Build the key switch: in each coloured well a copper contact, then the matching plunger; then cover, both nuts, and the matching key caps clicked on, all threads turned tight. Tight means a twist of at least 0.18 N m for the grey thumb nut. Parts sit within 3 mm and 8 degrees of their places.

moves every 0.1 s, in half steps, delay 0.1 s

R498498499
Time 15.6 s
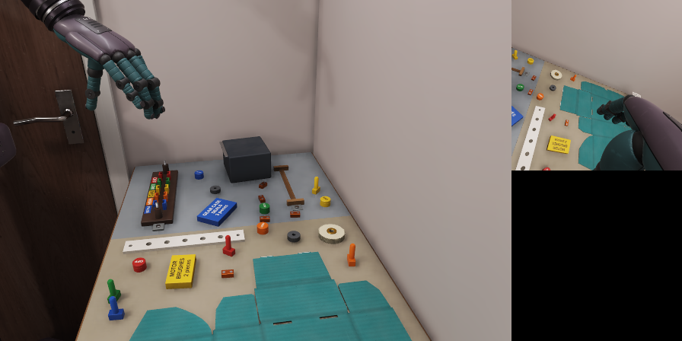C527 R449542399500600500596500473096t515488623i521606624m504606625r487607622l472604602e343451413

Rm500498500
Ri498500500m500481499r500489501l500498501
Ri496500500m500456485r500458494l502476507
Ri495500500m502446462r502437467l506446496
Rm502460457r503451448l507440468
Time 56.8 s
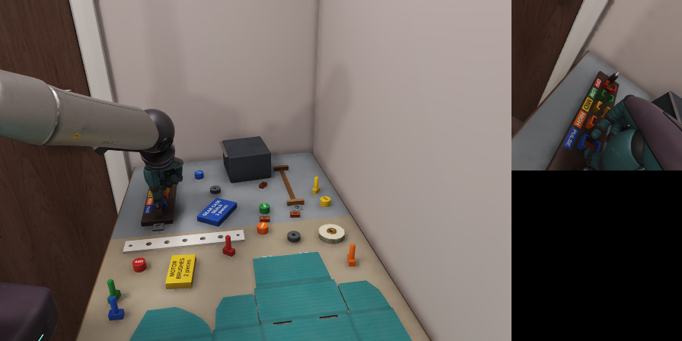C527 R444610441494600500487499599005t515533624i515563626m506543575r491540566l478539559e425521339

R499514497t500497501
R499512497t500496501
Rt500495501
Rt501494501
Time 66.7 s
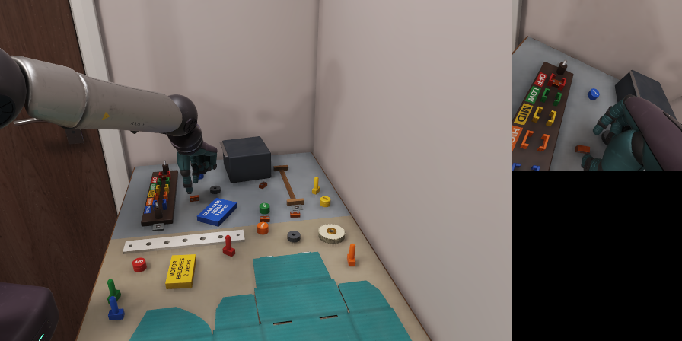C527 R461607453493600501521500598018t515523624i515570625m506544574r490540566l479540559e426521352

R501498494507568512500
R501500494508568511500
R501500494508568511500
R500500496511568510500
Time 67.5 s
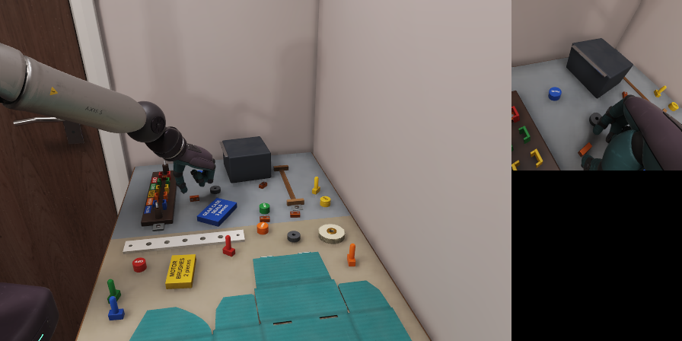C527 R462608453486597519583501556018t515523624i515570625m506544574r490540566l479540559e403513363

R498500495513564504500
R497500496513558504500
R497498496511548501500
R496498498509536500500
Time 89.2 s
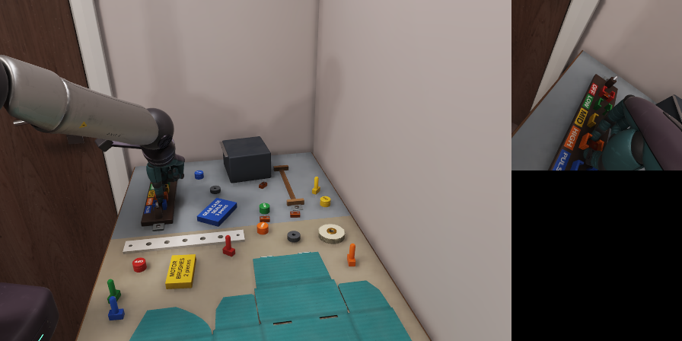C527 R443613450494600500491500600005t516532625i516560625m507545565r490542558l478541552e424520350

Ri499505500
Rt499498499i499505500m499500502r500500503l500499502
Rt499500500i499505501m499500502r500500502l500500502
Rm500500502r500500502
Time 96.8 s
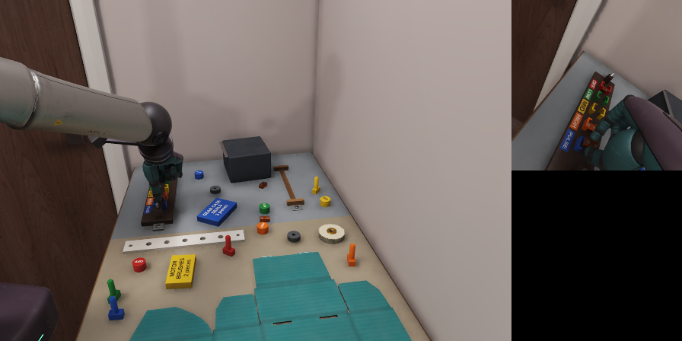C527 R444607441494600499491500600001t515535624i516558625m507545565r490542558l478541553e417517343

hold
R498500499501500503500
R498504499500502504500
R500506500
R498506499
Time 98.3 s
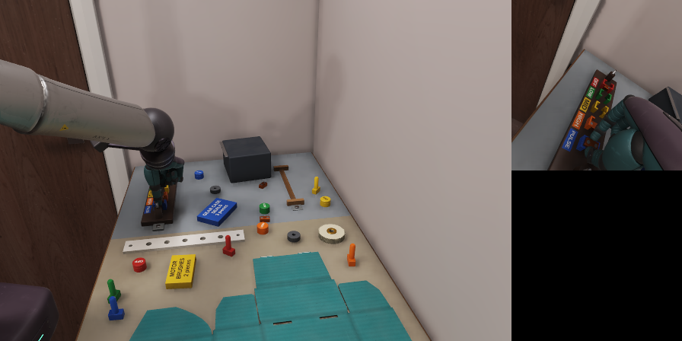C527 R444609441492600500492500600001t515535624i516558625m507545565r490542558l478541553e419518343

R498510499
R498510499
R498512499
R498510499
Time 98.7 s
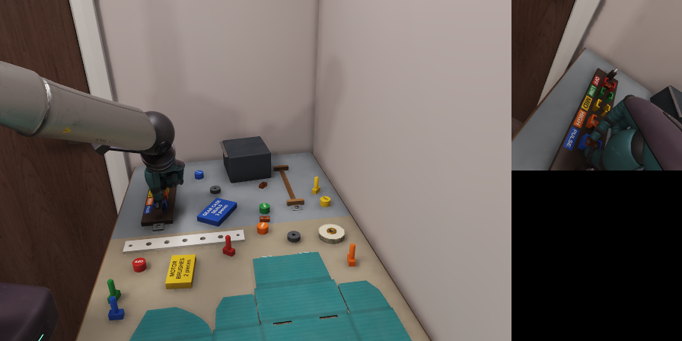C527 R444611441492600499492500600001t515535624i516558625m507545565r490542558l478541553e420518344

R498508499
hold
hold
Rt502506499i501493498
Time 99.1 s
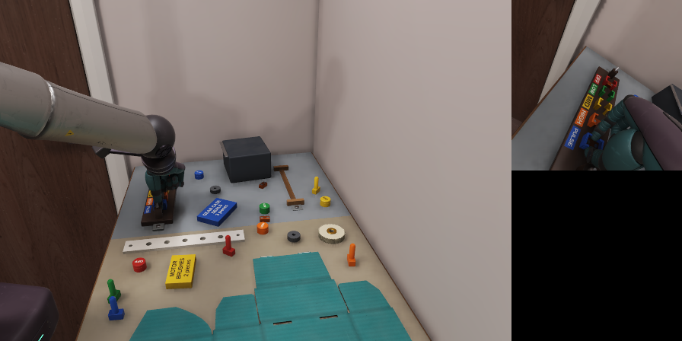C527 R444612441492600500492500600001t515535624i516558625m507545565r490542558l478541553e421519344

hold
hold
R496500498t501505498i501494498
Rt500502499i500498499
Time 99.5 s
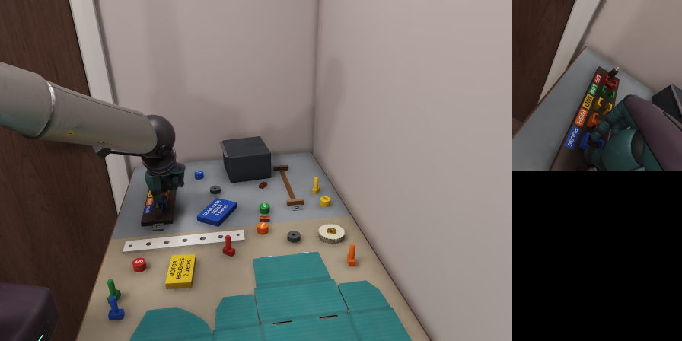C527 R444612441492600499492500600001t516535625i516557625m507545565r490542558l478541553e421519344

Rt500499500i500501500
Rt500497500i500503500
Rt501496500i500504500
hold
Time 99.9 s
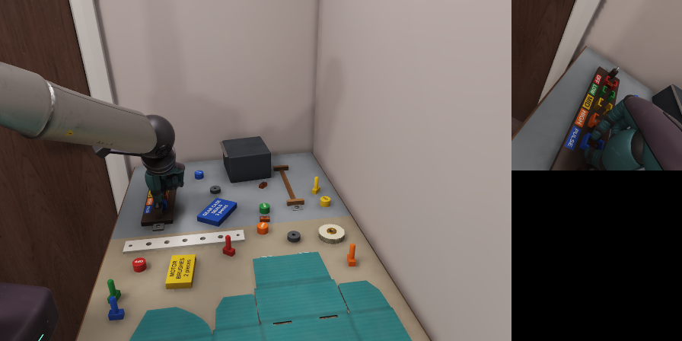C527 R444613441492600499492500600003t515534624i516560625m507545565r490542558l478541553e421519344

Rt501496500i500501500
Rt501495501
Ri499500500
Rt501494501
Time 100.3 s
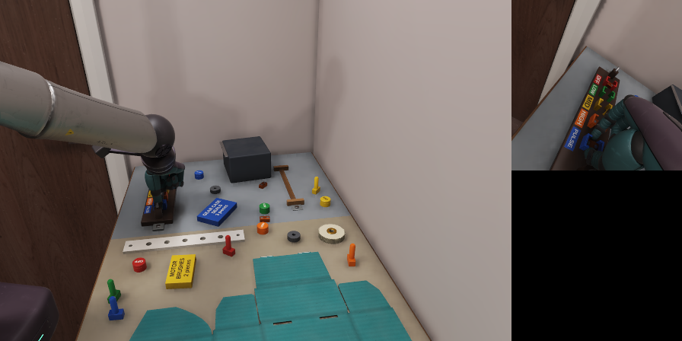C527 R444612441492600499492500600004t515533624i516561625m507545565r490542558l478541553e421519344

Rt501494501
R500494496t502493501
R500484496i500501500
R498472495t501493501
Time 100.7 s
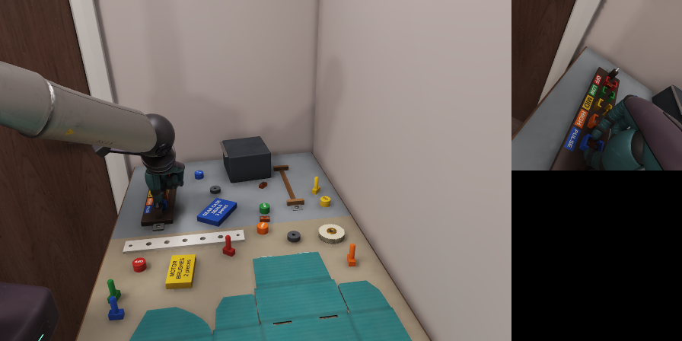C527 R444612441492600499492500600005t515532624i515561625m507545565r490542558l478541553e421519344

R500462496502504501500t501493501
R511458501502518501500
R524456510500538500500t500497500
R542462518500556500500t499503499m500500502r500498503l500498502
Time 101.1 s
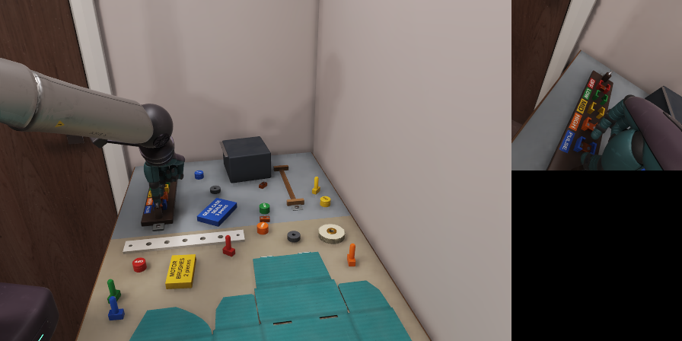C527 R445607441491600500497500600013t517526625i516562625m507545565r490542558l478541553e418517343

R556466527501570498500t499505499m500497505r500497504l500499504
R567474530501576498500i500501500m500498505r500499506
R573478533501580498500m500500503l500500503
R576482532501580498500m500500502r500501503
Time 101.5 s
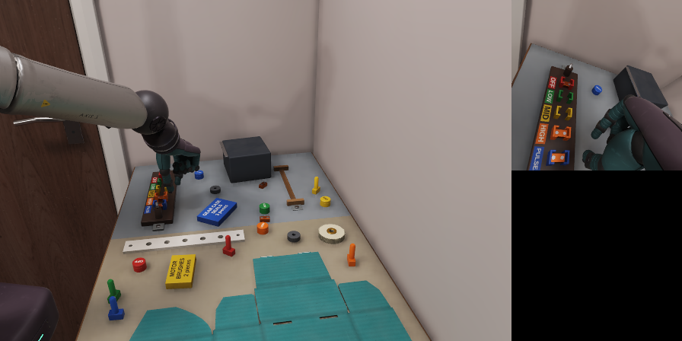C527 R455602446492600502535501594008t516530624i516563625m507542569r490540563l478540556e409513349

R577486533502582496500t499501500m499500502r500500502l500500502
R576490535500582496500m499500502r500500502
R575492534500582496500m500500502
R576496535499582497500m500500502l501499501
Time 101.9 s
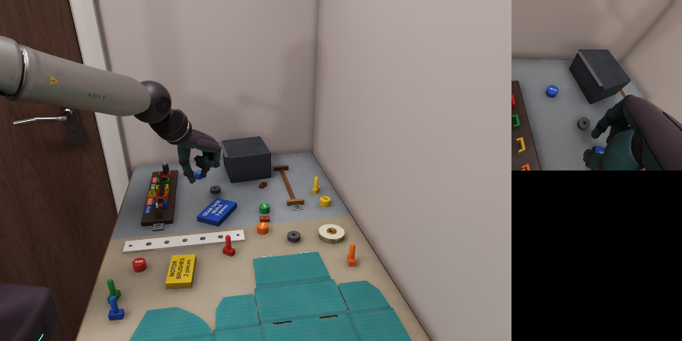C527 R467600451494600506572501569007t515531624i516563625m506543571r490540566l478540559e405513360

R576498535499582497500
R576502535499582497500m500501502
R576504535497582496500
R576506535497582496500
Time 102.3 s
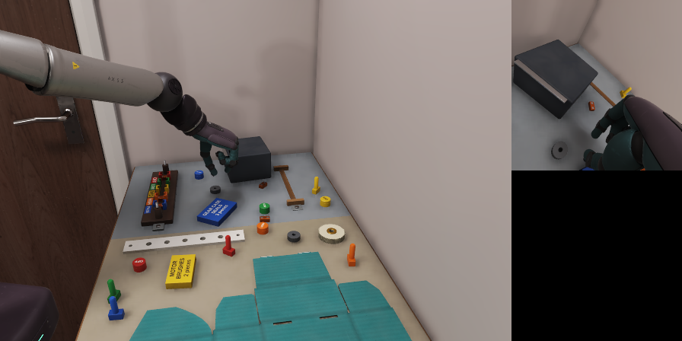C527 R480600457497600507595501530007t515531624i516563625m506543574r490540566l479539559e405516375

R573508533497580496500
R562510528499568497500
R549510522499556497500
R540510517501546498500
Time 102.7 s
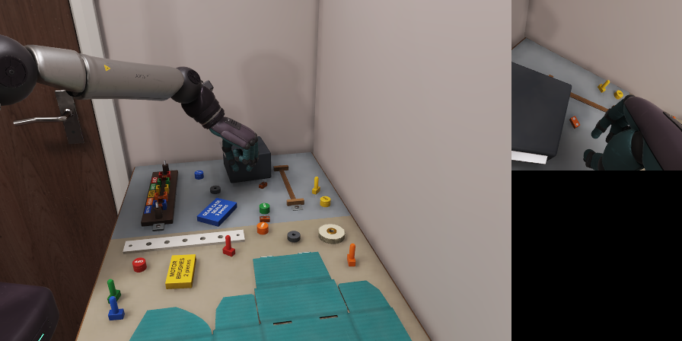C527 R492602463501600506599500488007t515531624i516563625m506543574r490540566l479539559e409526391

R537512516501542498500
R533514514501538498500
R527516513500536500500
R525516512498534499500
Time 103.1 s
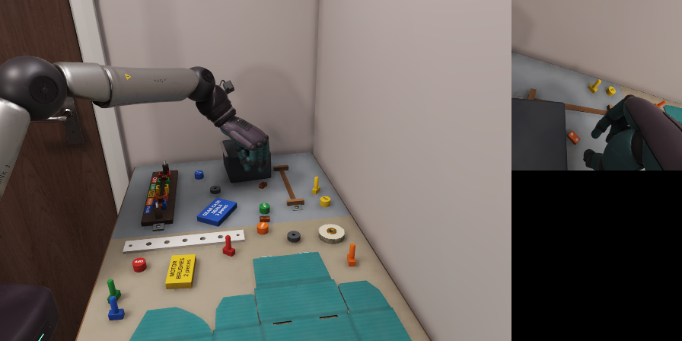C527 R498604465503600506594499467007t515531624i516563625m506543574r490540566l479539559e413535401

R523516511498532499500
R518516509500528500500
R509516504500522500500
R506514501500518500500
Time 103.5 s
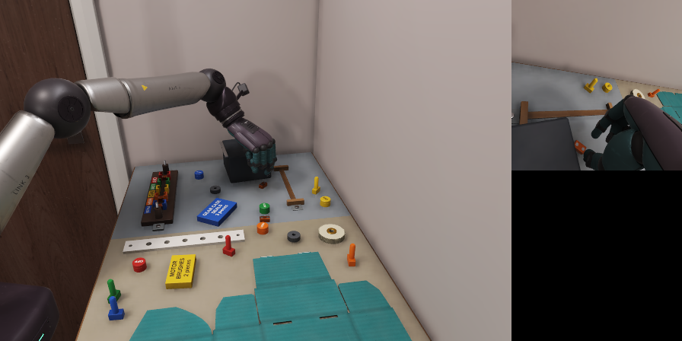C527 R502607468504600505586499449007t515531624i516563625m506543574r490540566l479539559e418546408

R503512499500514500500
R503508499500510500500
hold
hold
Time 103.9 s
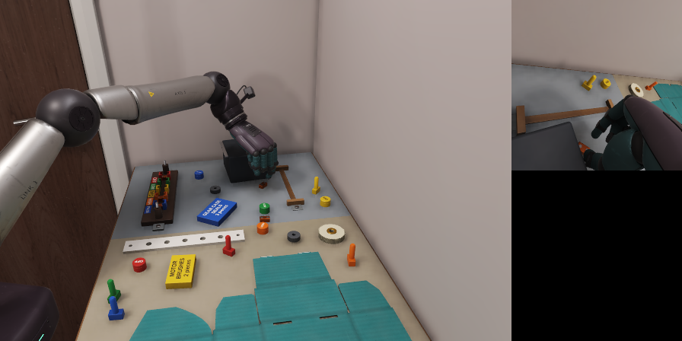C527 R503609468504600504582499442007t515531624i516563625m506543574r490540566l479539559e420551410

hold
hold
R496514498
R496528498
R496538498
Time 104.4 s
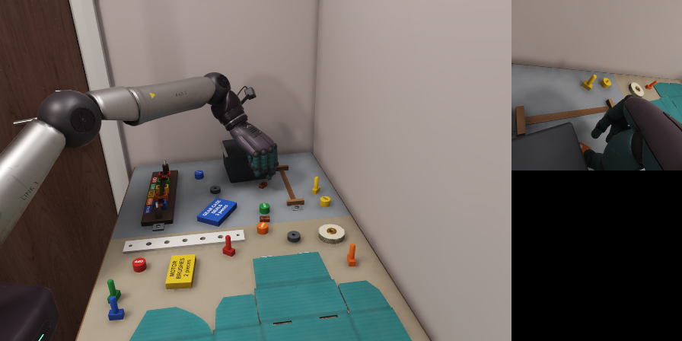C527 R503610468504600504581499442007t515531624i516563625m506543574r490540566l479539559e420552411

R498534499
R496522498
R498510499
hold
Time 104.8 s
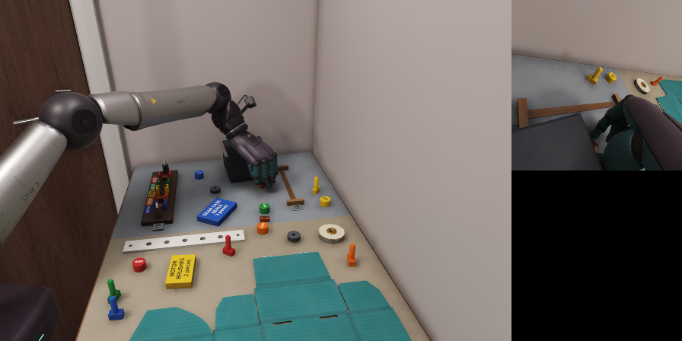C527 R503615468504600504581499442007t515531624i516563625m506543574r490540566l479539559e420553411

hold
R496486498
R496474498
R498462499
R499460497
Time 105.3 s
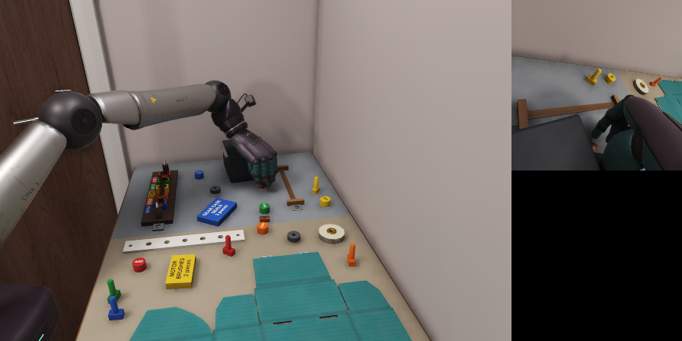C527 R503614468504600504581499442007t515531624i516563625m506543574r490540566l479539559e420552411

R499470497
hold
hold
hold
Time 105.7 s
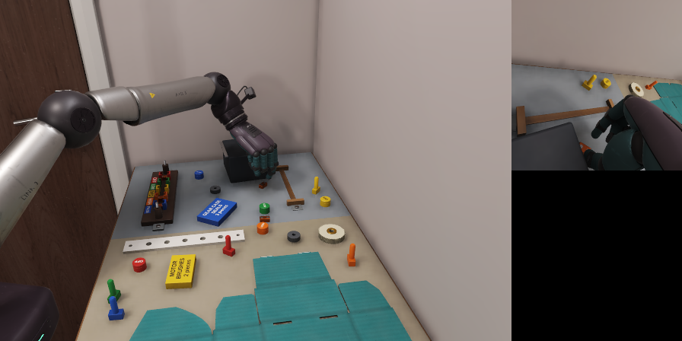C527 R503609468504600504581499442007t515531624i516563625m506543574r490540566l479539559e420552411

hold
R496514498
R496528498
R496536498
R496534498
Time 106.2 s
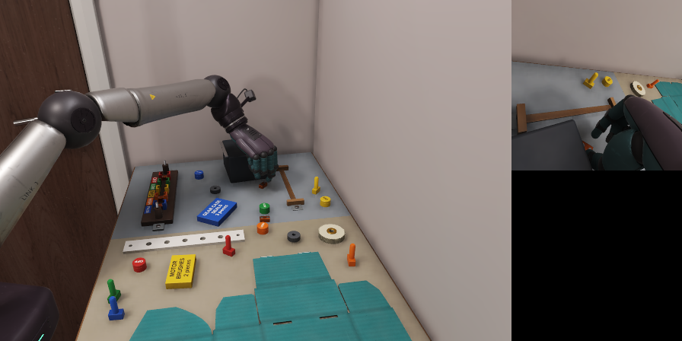C527 R503611468504600504581499442007t515531624i516563625m506543574r490540566l479539559e420552411

R497522496
hold
hold
hold
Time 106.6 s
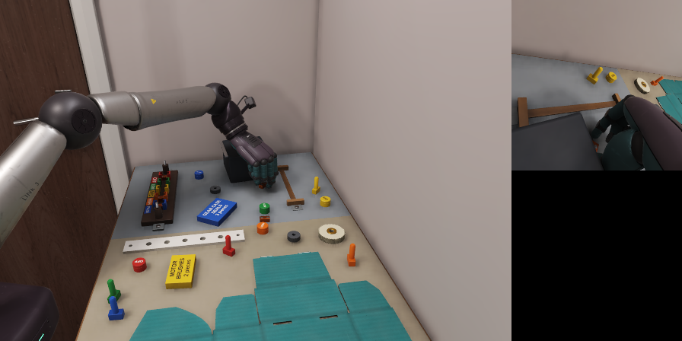C527 R503616468504600504581499442007t515531624i516563625m506543574r490540566l479539559e420552411

R498486499500502500500
R498474499
R498462499
R496460498
R497470496
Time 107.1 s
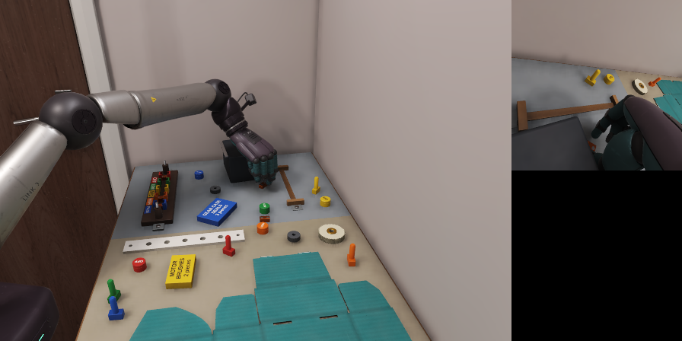C527 R503613468504600504581499441007t515531624i516563625m506543574r490540566l479539559e420552411

hold
hold
hold
hold
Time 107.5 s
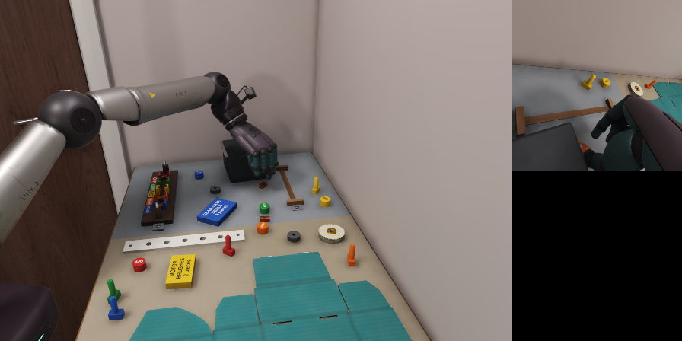C527 R503609468504600504581499441007t515531624i516563625m506543574r490540566l479539559e420552411

R498512499
R498526499
R496536498
R496534498
R496522498
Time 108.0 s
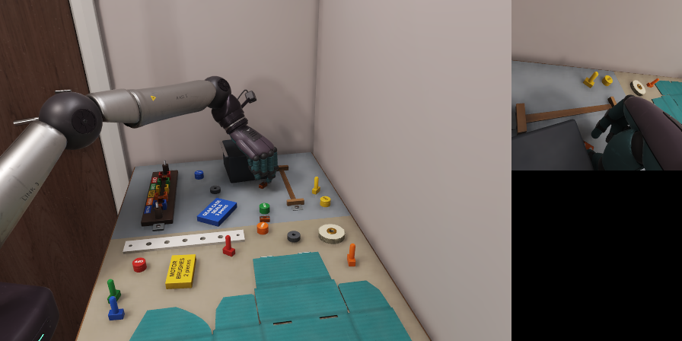C527 R503613468504600504581499441007t515531624i516563625m506543574r490540566l479539559e420553411

hold
hold
hold
R498486499
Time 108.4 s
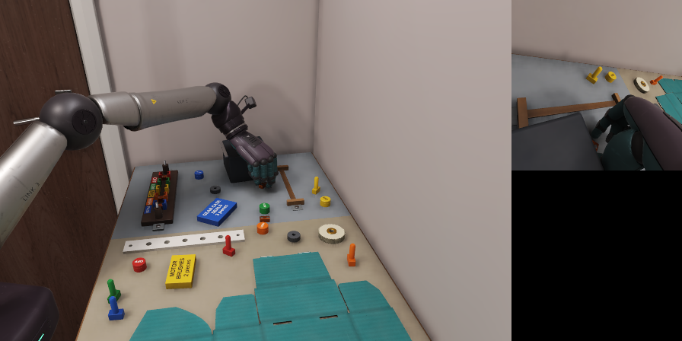C527 R503616468504600504581499441007t515531624i516563625m506543574r490540566l479539559e420553412

R498474499
R499462497
R497460496
R497470496
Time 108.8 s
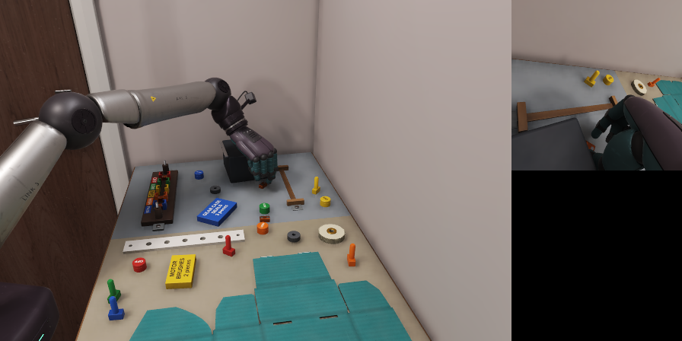C527 R503612468504600504581499441007t515531624i516563625m506543574r490540566l479539559e420552411

hold
hold
hold
hold
R498512499
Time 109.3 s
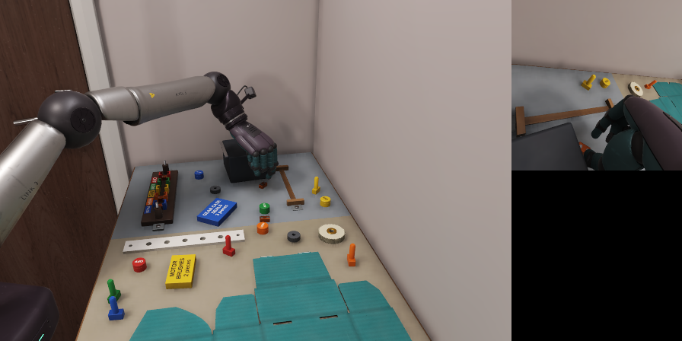C527 R503609468504600504581499441007t515531624i516563625m506543574r490540566l479539559e420552411

R498528499
R498536499
R496534498
R497522496
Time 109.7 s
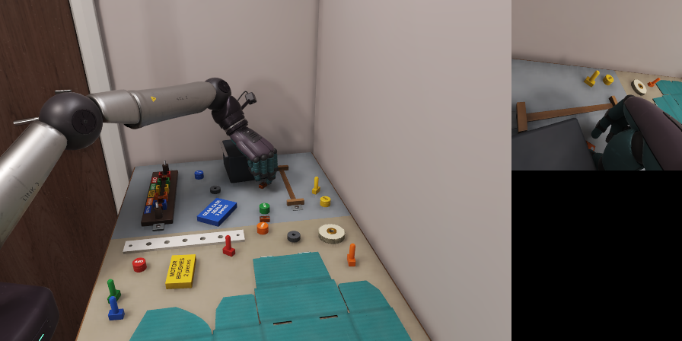C527 R503613468504600504581499441007t515531624i516563625m506543574r490540566l479539559e420553411

hold
hold
hold
R498486499
R498472499
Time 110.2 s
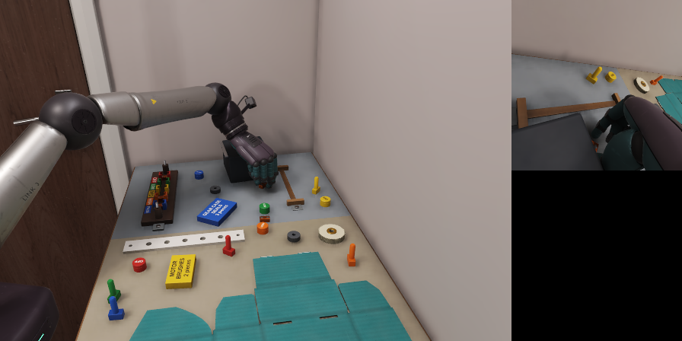C527 R503616468504600504581499441007t515531624i516563625m506543574r490540566l479539559e420553412

R498462499
R496460498
R496470498
hold
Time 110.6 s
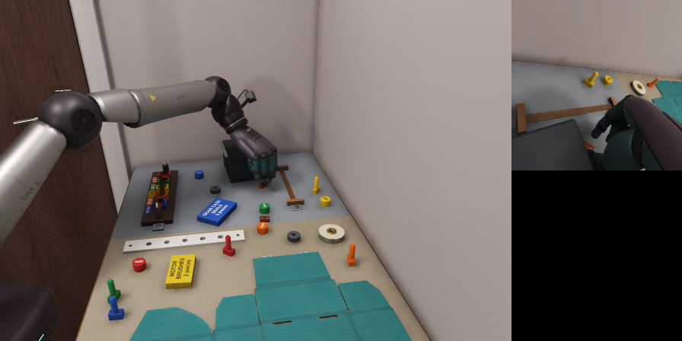C527 R503611468504600504581499441007t515531624i516563625m506543574r490540566l479539559e420552411

hold
hold
hold
R499514497501498498500
R499528497
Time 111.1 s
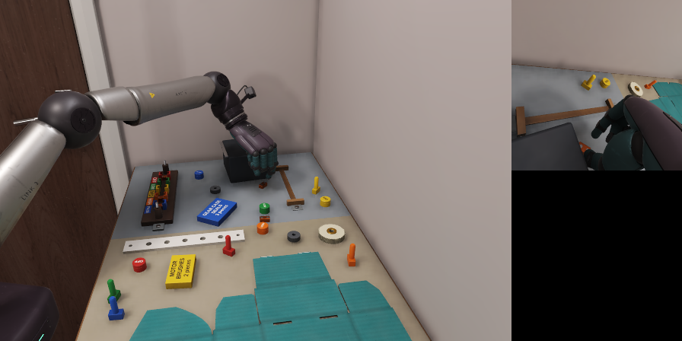C527 R503609468504600504581499441007t515531624i516563625m506543574r490540566l479539559e420552411

R499536497
R496534498
R496522498
R496510498
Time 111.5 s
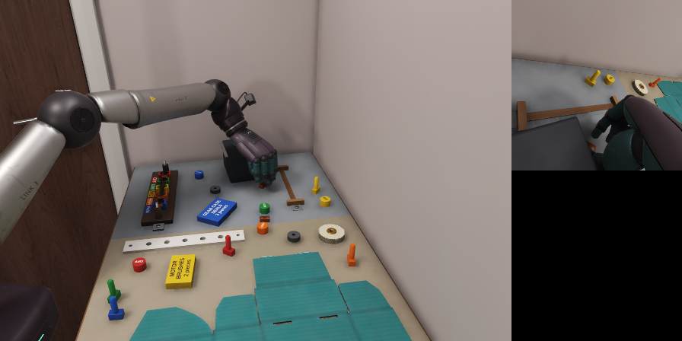C527 R503614468505600504581499442007t515531624i516563625m506543574r490540566l479539559e420552411

hold
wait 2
Rt500505500i500497500
R498500499
Rt500505500i500496500
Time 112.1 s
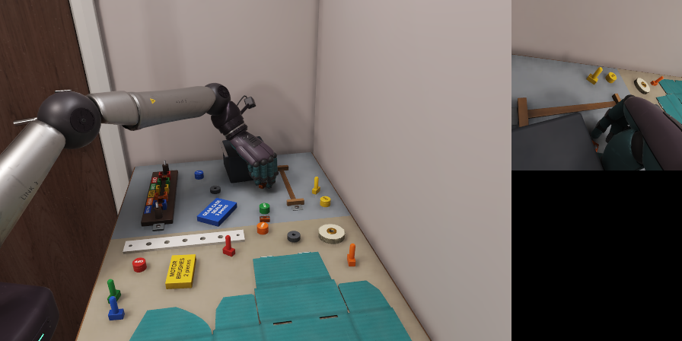C527 R503616468505600505581499442007t515531624i516563625m506543574r490540566l479539559e420552412

Rt500505500i500496500
Rt500505500i500496500
Rt501503499i501498499m500500499r500500499
R499504497m500500498r500500498l500500499
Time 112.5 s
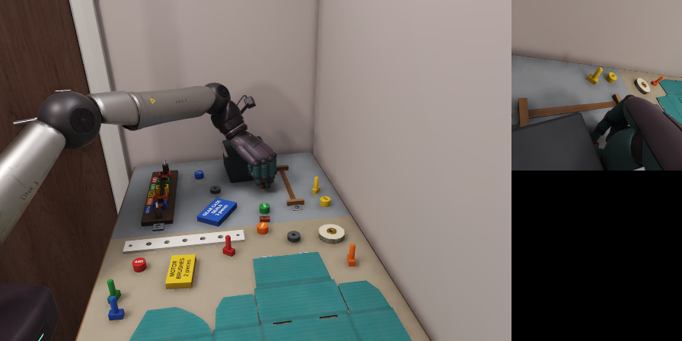C527 R503615468505600505581499442001t514535625i516560626m506543574r490540566l479539559e420552412

R499508497i500498499m500500497r500500497l500501498
R499510497t501504499
hold
hold
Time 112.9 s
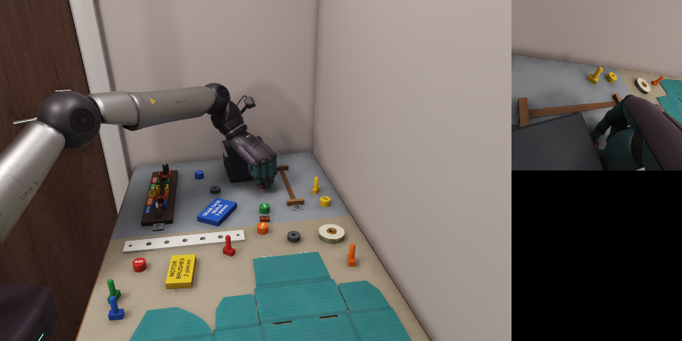C527 R503616468505600505581499442001t515535625i516560625m507544571r490540563l479540557e420552412

hold
R499500497t501507498i501494498m500500498r500501498l500500498
R499492497t501508498i501493498m500500497r500500497
R499484497m500500497l500500498
R499478497m500500497r500500497l500501498
R497476496500498500500m500500497l500501498
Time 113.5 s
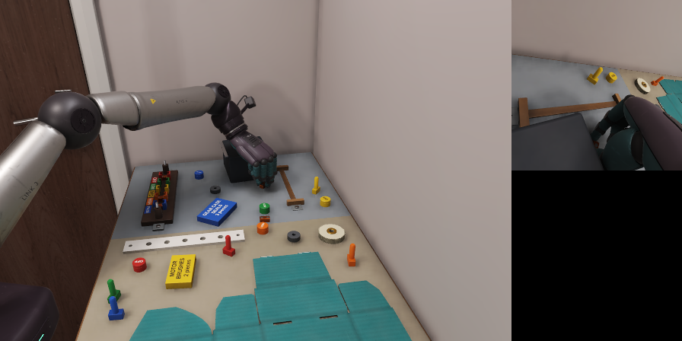C527 R503615468504600505581499442000t515536624i516559625m507544569r491540561l478540555e420552412

R495480497500494500500m500500497l500501498
R493484497500490500500m500501498r499501499
R492484498500488500500
R492486498500488500500
